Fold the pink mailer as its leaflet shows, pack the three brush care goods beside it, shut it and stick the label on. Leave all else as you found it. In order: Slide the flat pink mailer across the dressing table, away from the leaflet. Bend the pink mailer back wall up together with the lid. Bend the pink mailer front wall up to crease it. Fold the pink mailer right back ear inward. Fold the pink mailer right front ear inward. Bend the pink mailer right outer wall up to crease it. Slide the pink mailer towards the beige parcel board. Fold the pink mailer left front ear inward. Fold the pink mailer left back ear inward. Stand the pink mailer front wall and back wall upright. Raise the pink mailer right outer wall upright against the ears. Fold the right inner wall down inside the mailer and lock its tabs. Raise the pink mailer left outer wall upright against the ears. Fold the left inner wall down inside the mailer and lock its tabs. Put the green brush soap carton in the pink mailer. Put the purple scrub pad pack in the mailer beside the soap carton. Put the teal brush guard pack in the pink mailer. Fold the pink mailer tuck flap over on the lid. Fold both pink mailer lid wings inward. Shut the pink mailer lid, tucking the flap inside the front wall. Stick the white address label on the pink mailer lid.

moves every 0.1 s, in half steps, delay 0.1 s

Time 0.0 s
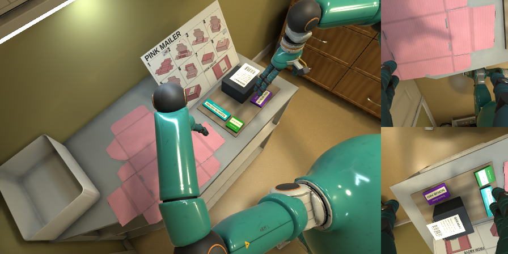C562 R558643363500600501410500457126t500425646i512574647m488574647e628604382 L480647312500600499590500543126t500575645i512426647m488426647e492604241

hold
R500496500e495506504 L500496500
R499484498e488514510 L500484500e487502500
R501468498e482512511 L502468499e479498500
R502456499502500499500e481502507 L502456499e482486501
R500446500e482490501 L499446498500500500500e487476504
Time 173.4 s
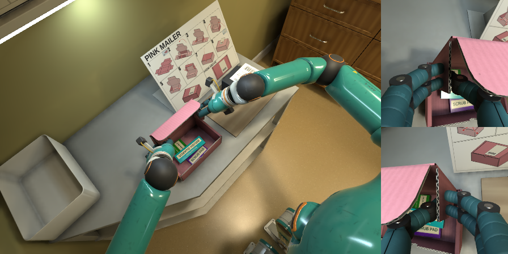C562 R492657347439576524561525575000t500492645i512506645m488507646e593634362 L458657313476576560575475561000t500507645i512493646m488493646e447620208

R517526479524498525500e527580489 L522520486527502525500e502564470
R516530480525498527500e528592481 L522524486527502525500e508604473
R516536480529496526500e533600471 L519528485528504527500e517616467
R515536483531496525500e540602463 L516528484529506529500e524606460
R514536486529494522500e545590463 L514528486526508531500e527590458
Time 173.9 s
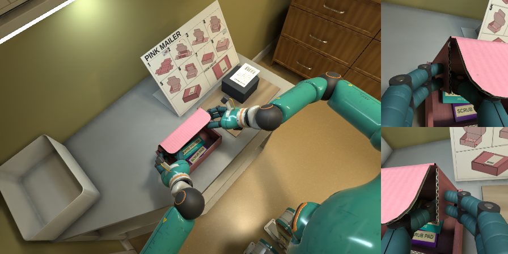C562 R497662342424552538555521581000t500492645i512507645m488507645e601654359 L463662308462554575581480555000t500507645i512493646m488493646e449639200

R512534489528492517500e547572466 L511526488520508530500e529576461
R510530493525490512500e543560467 L508522490514508524500e530566466
R507524496519492507500e532548472 L504516492508506519500e525550473
R502516496509496503500 L503508498505504511500
L501502502t500476485m500517492
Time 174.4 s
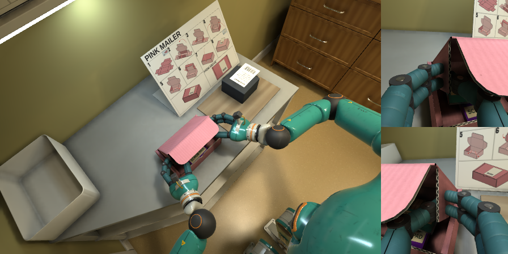C562 R500668340415530543548508588000t500492645i512507645m488507646e613673350 L465668305457531585588492547000t500508645i512493646m488493646e456658189

hold
hold
Lt500483491i500512495m500512495
Lt500496498i500503499m500503499
R497506499 Lt500501500i500499500m500499500
Lt500502500i500498500m500498500
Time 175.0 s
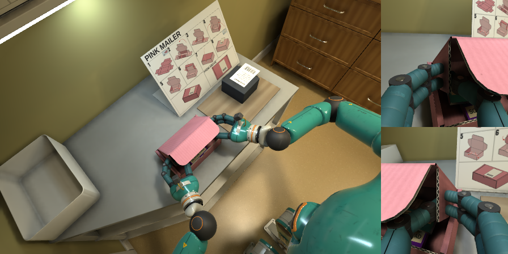C562 R500668339415529543548508588000t500492645i512507645m488507646e613673350 L466668305457530585588492547000t500509646i512492646m488492646e456659189

Lt500503500i500497500m500497500
Lt500506500i500495500m500495500
Rt500523486i500484493m500483492 Lt500514500i500486500m500485500
Lt500520500i500476499m500475499
Lt500521500i500474499m500470498
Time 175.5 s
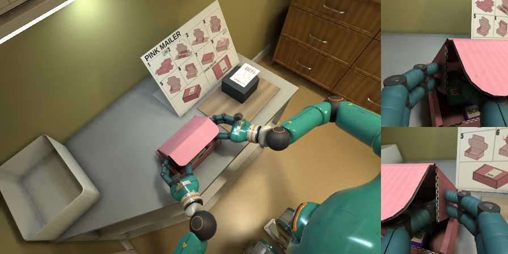C562 R500668339415529543547508588000t500492645i512506645m488507646e613673350 L466668305457530585588492547013t500515646i512485647m488485647e456659189

Li500485500m500484500
Li500495500m500496500
Lm500503501
L497500492500506500500i500502500
L494496466500526500500e504456420
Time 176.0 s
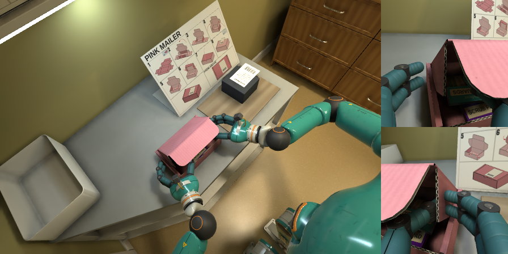C562 R500668339415529543547508588000t500492645i512506645m488507646e613673350 L466668305457530585588492547055t500536646i512464646m488463646e456659189

L494490444498544501500e510418378
L492484441498552501500e512388384
L489478455497548499500e507372423
L485474474489532498500e497370473
L484472487479516497500e492376506
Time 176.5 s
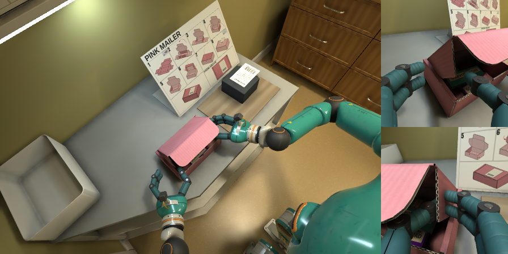C562 R500668339415529543547508588000t500492645i512506645m488507646e613673350 L464665293490531594599493513054t500536646i512465646m488465647e458636166

L482472491474506498500e497384514
L479472490476502499500e504406517
L478472493476500499500
L482472495476500499500
L486470497474500498500
